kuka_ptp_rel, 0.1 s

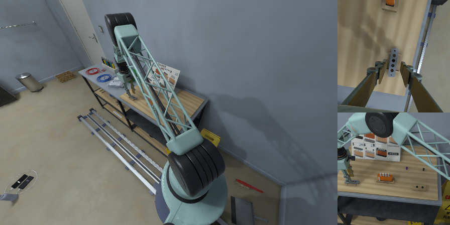R joints 22 63 70 -1 48 -25, 922 -368 89, -3 0 -100, -5 100 0, 46. Torso joints 233. Base. Camera 28 148 860, 40 -52 -75, -80 -60 0

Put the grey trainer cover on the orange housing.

PTP_REL {A1 0.00, A2 -0.04, A3 0.06, A4 0.01, A5 -0.04, A6 -0.01}
